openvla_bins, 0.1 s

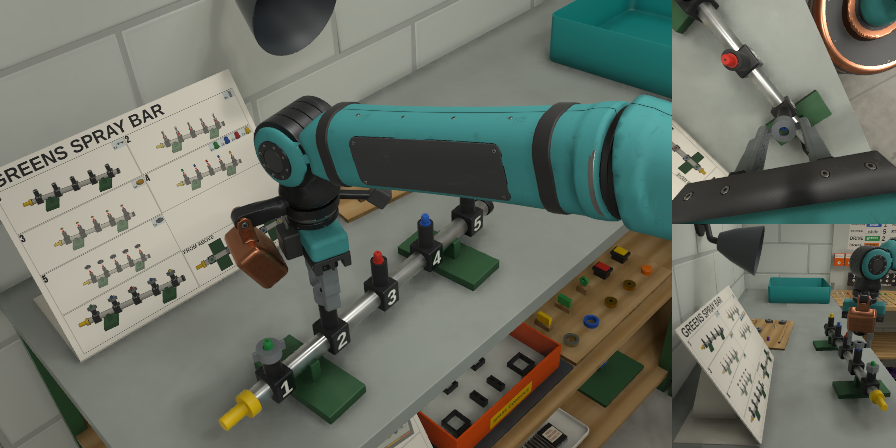R -15 84 954, 11 79 61, 38 53 -75, 43. Base. Camera 782, -10 -79 -61

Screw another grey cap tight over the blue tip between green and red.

129 129 129 128 128 128 89 128 128 128
